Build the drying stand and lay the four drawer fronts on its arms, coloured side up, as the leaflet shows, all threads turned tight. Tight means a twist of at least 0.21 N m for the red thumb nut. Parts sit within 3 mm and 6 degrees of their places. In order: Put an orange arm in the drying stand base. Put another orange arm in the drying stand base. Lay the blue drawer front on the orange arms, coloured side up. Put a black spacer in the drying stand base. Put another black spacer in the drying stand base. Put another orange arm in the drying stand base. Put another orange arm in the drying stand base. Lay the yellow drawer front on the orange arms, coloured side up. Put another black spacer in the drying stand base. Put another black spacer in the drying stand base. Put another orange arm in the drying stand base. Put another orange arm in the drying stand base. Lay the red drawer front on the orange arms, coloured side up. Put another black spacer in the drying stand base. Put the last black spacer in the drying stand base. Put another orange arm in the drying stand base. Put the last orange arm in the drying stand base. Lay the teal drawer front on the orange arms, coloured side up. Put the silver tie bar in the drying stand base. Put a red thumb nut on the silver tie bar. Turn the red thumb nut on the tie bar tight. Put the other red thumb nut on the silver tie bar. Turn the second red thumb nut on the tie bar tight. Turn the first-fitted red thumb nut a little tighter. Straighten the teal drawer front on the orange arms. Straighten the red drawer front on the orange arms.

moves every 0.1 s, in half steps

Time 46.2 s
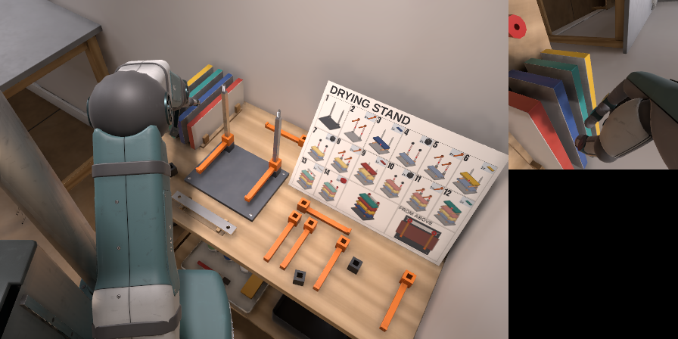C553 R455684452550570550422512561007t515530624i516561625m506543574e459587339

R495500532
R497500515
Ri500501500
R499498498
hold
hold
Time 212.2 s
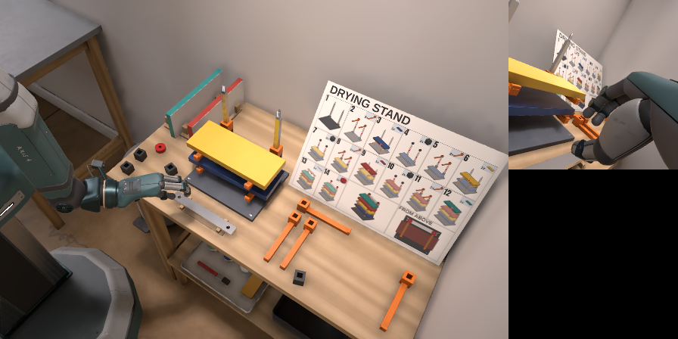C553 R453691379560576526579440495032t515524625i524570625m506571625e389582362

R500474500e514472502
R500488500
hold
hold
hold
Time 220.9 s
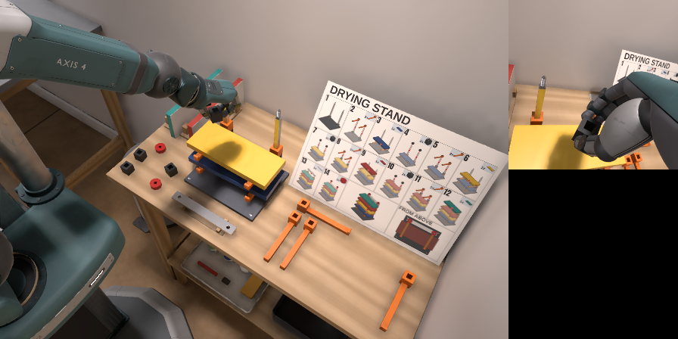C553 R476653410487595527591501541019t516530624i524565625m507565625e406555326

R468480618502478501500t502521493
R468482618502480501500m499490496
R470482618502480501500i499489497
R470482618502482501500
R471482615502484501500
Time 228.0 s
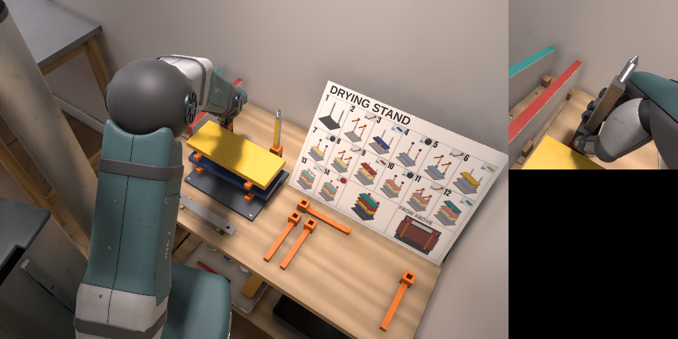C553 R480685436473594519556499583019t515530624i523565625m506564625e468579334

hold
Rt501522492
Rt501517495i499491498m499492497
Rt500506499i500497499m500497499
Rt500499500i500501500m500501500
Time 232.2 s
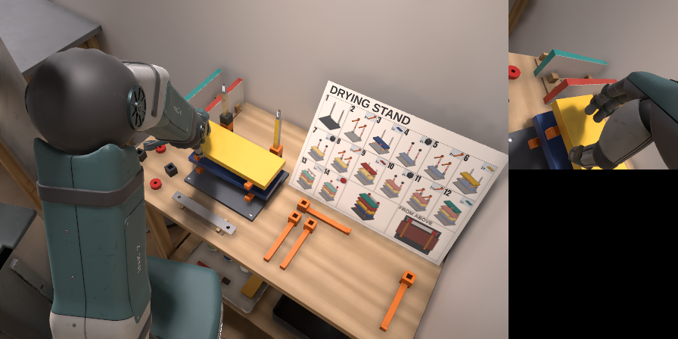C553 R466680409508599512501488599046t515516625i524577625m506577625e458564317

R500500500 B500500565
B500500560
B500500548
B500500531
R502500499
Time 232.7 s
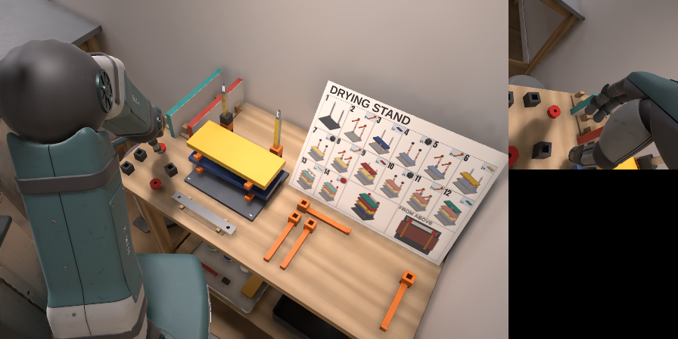C553 R438680411506599513480488597046t515516625i524577625m506577625e451564320

R504500499
hold
hold
hold
R498520501503486488500
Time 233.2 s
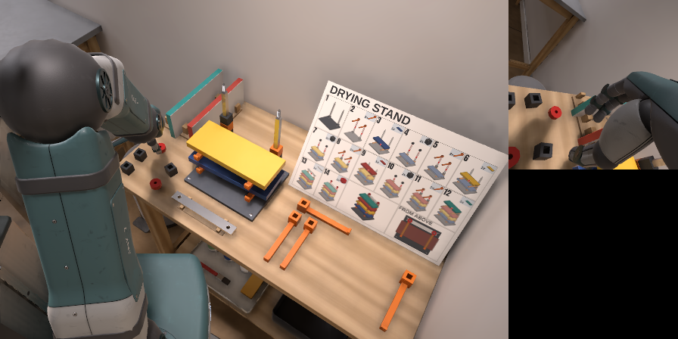C553 R438680411506599513480488597046t515516625i524577625m506577625e451564320

R497540502506472475500
R494560502507460464500
R494566502507456461500
R494564499507458461500
R494556499508462465500
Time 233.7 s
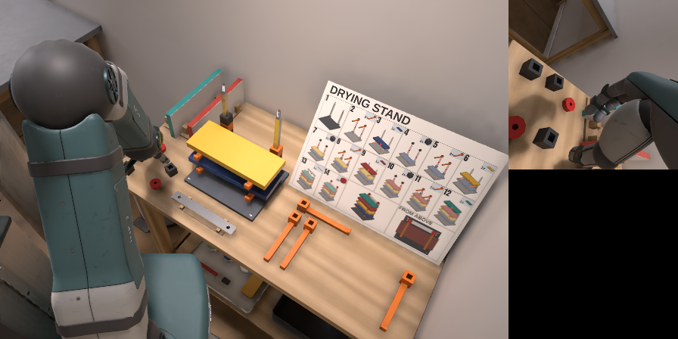C553 R438694412528593525447494584046t515516625i524577625m506577625e448571330

R497544500506470472500
R497532500505478481500
R497518500504488489500
hold
hold
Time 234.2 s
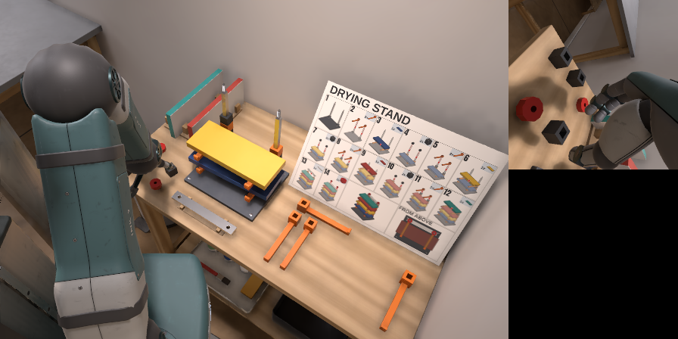C553 R438701412537586534433500574046t515516625i524577625m506577625e447575335

hold
hold
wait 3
R498522501
R497546502499500498500
R499554506
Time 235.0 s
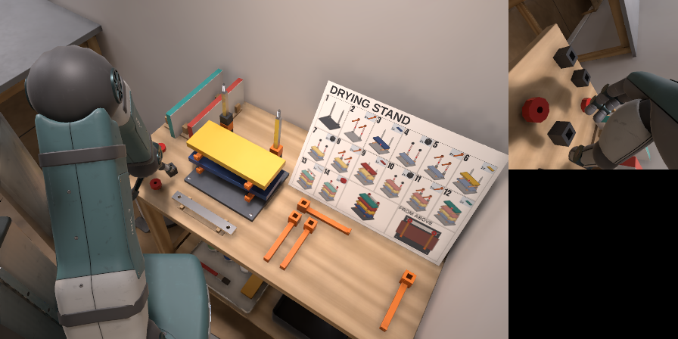C553 R438704412537587534433500574046t515516625i524577625m506577625e446578338

R505546509
R508536507500502500500
R508526507
R508520507500502500500
R507516505
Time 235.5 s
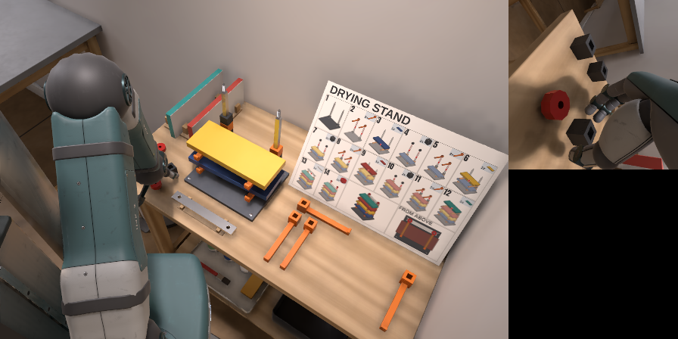C553 R439714415538587533433501575046t515516625i524577625m506577625e446585345

hold
R501502502
hold
hold
Rt500509500i500494500m500494500
Rt500515500i500488500m500488500
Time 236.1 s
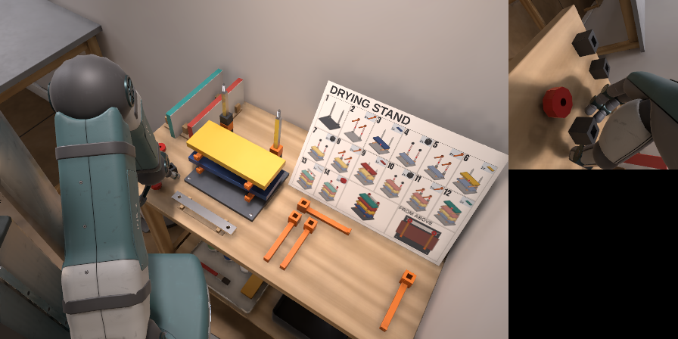C553 R440715415538587533434501575042t515518625i524575625m506575625e446586345

Rt500514500i500488500m500488500
Rt500502499i500497500m500498499
Rt501510497i499496499m500496498
Rt502522492i499491497m500491496
Rt504531488i498485495m499485494
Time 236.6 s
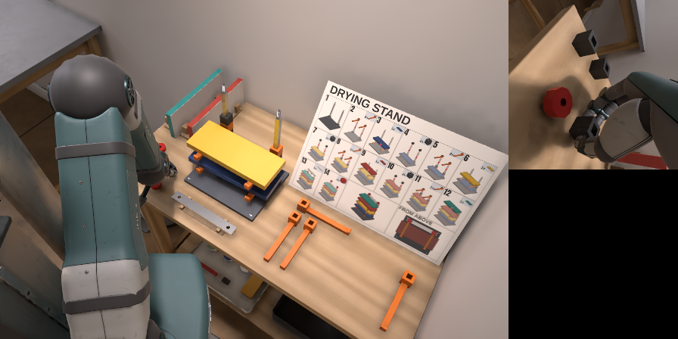C553 R440715415538587533434501575020t515531624i524566625m507566625e446586345

Ri498485495
Ri498484495m499485494
R502490499t503528488
R502480499
R500472500
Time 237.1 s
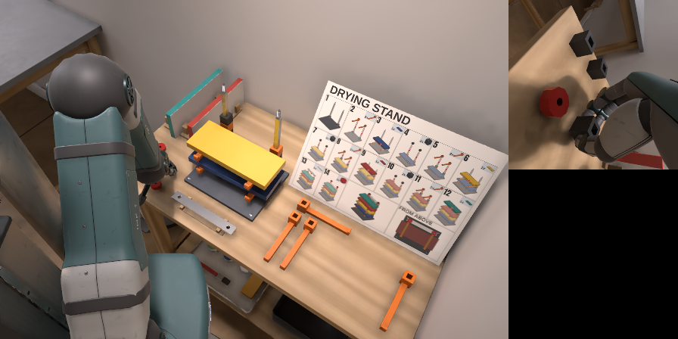C553 R440714415538587533434501575019t515532624i524565625m506565625e446585344

R500466500
R500456500t503527489i498485495
R500444500
R500426500t503526490i498486496m499486495
R500410500
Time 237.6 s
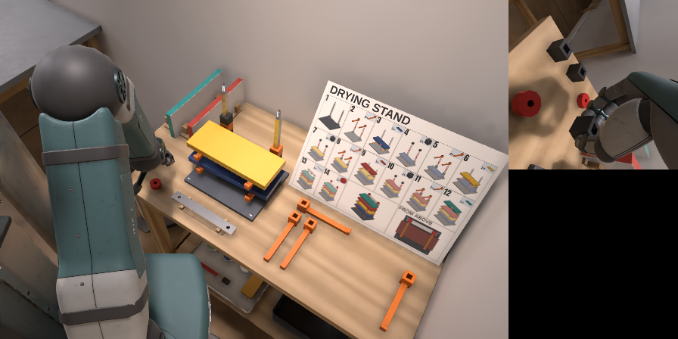C553 R440701415538587533434501575019t515532624i524565625m506566625e447576336

R503396500t503525490
R508390501500502500500t502524491m500487495
R527394505500506500500t502523491i498487495
R545402508500510500500i498488496
R564416513500514500500t502522492m499488495
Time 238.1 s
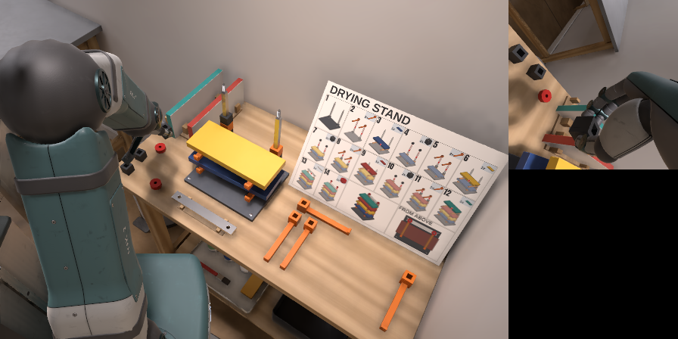C553 R444674416539587532436500577019t515531624i524565625m507565625e451563319

R581428515500518500500t502523492
R592440519500520500500t503524491i498488496
R599446519499520498500m499487495
R603452521499520498500
R604458520500520500500
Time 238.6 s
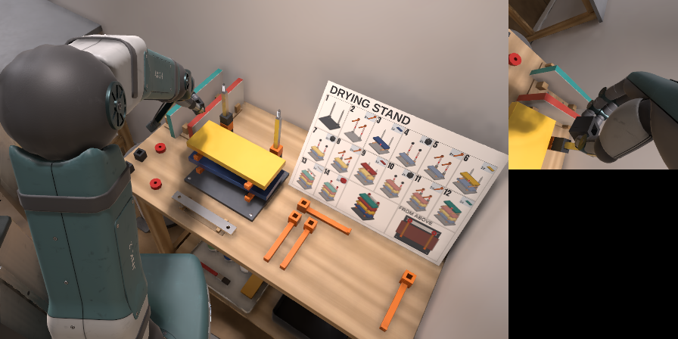C553 R467658420543587524450501586019t515531624i524565625m507565625e457560312

R607462520502520499500
R607462520502520499500
R602462519500518500500
R595464517500516500500
R582470514502514499500
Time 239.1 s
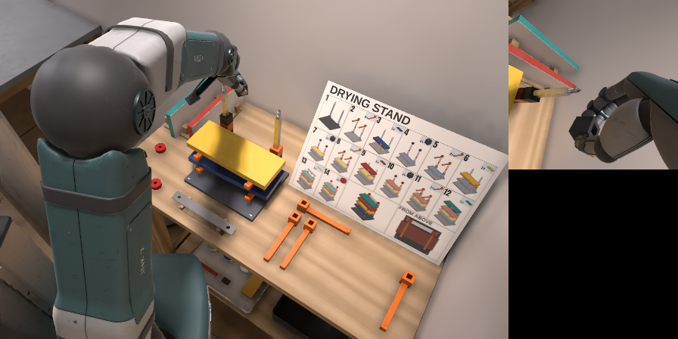C553 R490650425546587518464500593019t515531624i524565625m507565625e463561314

R566476509502510499500
R539486505500506500500
hold
hold
R502500499502500499500
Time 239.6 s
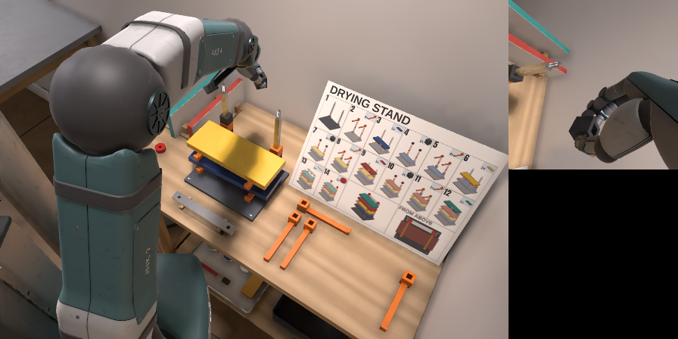C553 R501646427547587515470500595019t515531624i524565625m507565625e466562315

hold
hold
hold
B500500493
B500500481
R502498499 B500500466
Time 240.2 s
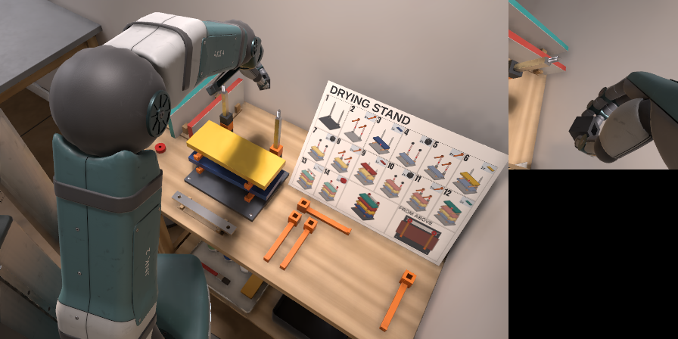C553 R504646425548587514472500596019t515531624i524565625m507565625e467562314

B500500453
R502500499m499487494 B500500442
R501500499 B500500433
B500500426
Rt503525491i498487496 B500500422
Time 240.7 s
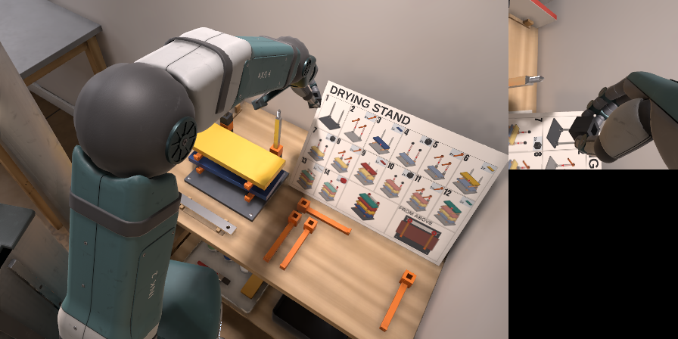C553 R531646411550587505490500600019t515531624i524565625m507565625e474562308

Rm499487494 B500500421
B500500422
B500500427
B500500434
B500500443
